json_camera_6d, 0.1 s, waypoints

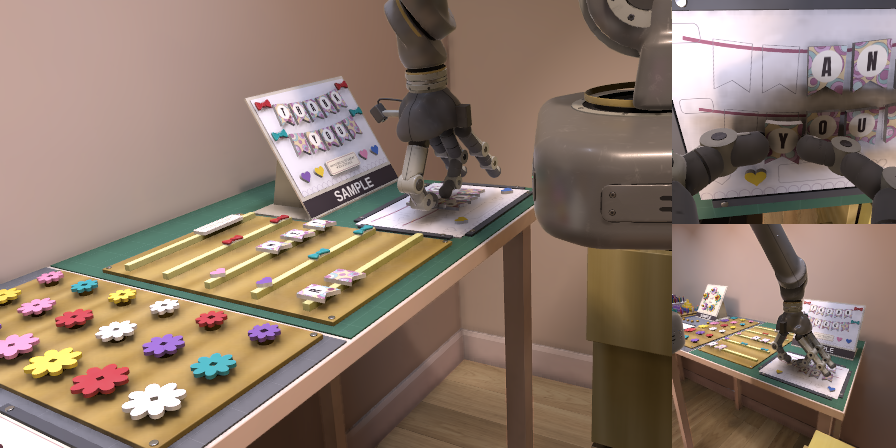R 159 -36 1087, 15 92 36, 63 -37 68, 21, tips 0 -24 158, 30 119 162, 0 20 160, -30 123 159. Camera 321, -9 -95 -30
{"arm": {"position": [0.159, -0.036, 1.087], "rotation": [-0.764, -0.128, 0.633, 0.629, -0.371, 0.684], "gripper": 0.021, "thumb": [0.000, -0.024, 0.158], "index": [0.030, 0.119, 0.162], "middle": [0.000, 0.020, 0.160], "ring": [-0.030, 0.123, 0.159]}}

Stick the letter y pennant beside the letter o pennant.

{"arm": {"position": [0.159, -0.036, 1.087], "rotation": [-0.763, -0.129, 0.633, 0.629, -0.373, 0.682], "gripper": 0.018, "thumb": [0.000, -0.023, 0.158], "index": [0.030, 0.122, 0.159], "middle": [0.000, 0.018, 0.160], "ring": [-0.030, 0.123, 0.159]}}
